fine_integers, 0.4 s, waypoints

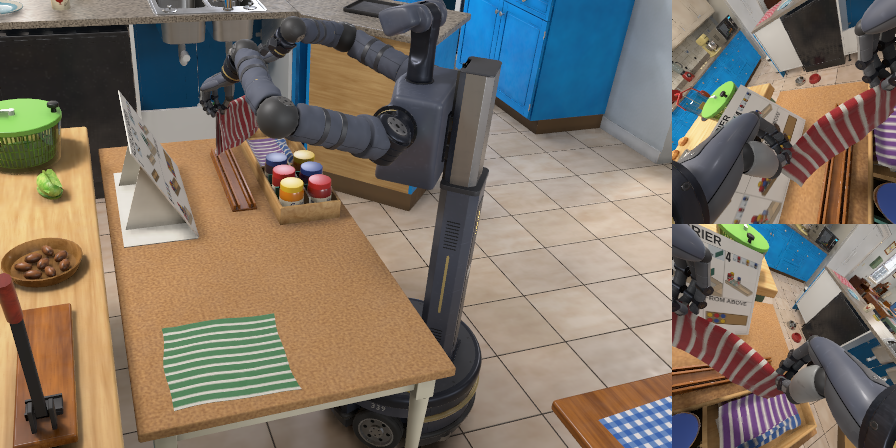R 538 11 258, 1 7 -100, 100 0 1, 0, tips 15 43 122, 21 55 125, 4 54 124, -12 51 122, -27 52 109. L 553 190 257, 0 -7 -100, -98 18 -1, 0, tips 16 -46 121, 21 -58 125, 4 -57 124, -12 -54 121, -27 -57 109. Base. Camera -354 1826 1035, 27 -81 -52, -94 -35 5
53829,1084,25798,-21954,-21870,-917,0,1508,4273,12215,2080,5509,12497,369,5391,12374,-1244,5076,12191,-2748,5238,10935,55317,18998,25654,19851,-23706,797,0,1567,-4621,12099,2145,-5832,12473,387,-5677,12354,-1249,-5448,12149,-2744,-5656,10915,0,0,0

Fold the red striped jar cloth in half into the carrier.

56001,-107,25523,-20528,-23171,-850,0,1691,5202,11848,2027,4705,12169,391,5297,12355,-1246,5125,12194,-2778,5307,10930,55293,17297,25380,21269,-22473,842,0,1675,-5299,11817,2077,-5063,12189,391,-5630,12333,-1250,-5441,12150,-2723,-5701,10917,0,0,0
